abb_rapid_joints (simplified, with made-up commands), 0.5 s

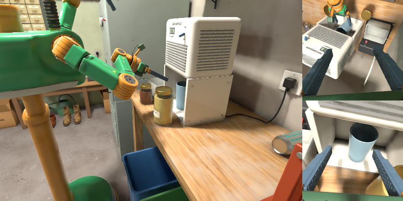R joints 49 34 -60 131 1 -104 -113, 464 -142 183, 86 -17 -48, -16 -98 6, 80. L joints 158 16 -103 40 142 -111 47, 333 75 511, 34 -40 -85, 0 91 -42, 80. Torso joints 741. Camera 35 -817 418, 44 80 -41, 88 -48 0
T_ROB_R: MoveAbsJ [48.7,33.8,-60.0,130.8,0.8,-104.3,-113.4], v10, fine, tool0;
T_ROB_R: g_MoveTo 80.0;
T_ROB_L: MoveAbsJ [157.8,16.3,-103.0,39.7,141.8,-111.0,46.8], v10, fine, tool0;
T_ROB_L: g_MoveTo 80.0;
Set_torso [740.9];

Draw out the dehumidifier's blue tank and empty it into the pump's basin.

T_ROB_R: MoveAbsJ [51.2,32.0,-59.4,112.8,2.5,-89.0,-115.1], v150, fine, tool0;
T_ROB_R: g_MoveTo 45.0;
